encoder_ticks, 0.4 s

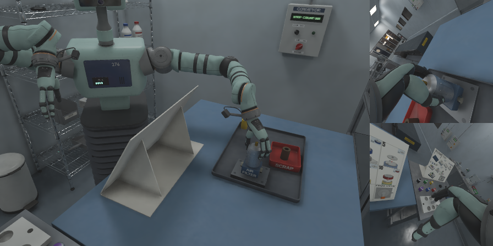R joints 111 66 -71 119 -133 104 -134, 473 -119 1133, 0 0 -100, 100 0 0, 81, tips 13 -10 103, 18 89 104, 3 89 105. L joints 47 84 -37 90 83 -74 68, 557 498 958, -1 0 -100, -91 -42 1, 43, tips 14 -12 105, 20 -67 105, 4 -67 105. Torso joints 230. Base. Camera 1164 127 1454, -85 17 -50, 19 98 2
3306,2801,1243,3405,536,3234,526,81,13,-10,103,18,89,104,3,89,105,2579,3007,1632,3068,2996,1201,2821,43,14,-12,105,20,-67,105,4,-67,105,230,0,0,2048

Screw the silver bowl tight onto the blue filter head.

3307,2801,1242,3405,536,3235,526,81,13,-10,103,18,89,104,3,89,105,2540,2947,1755,2855,3409,1216,1935,28,13,-32,102,19,-57,104,5,-56,103,230,0,0,2048
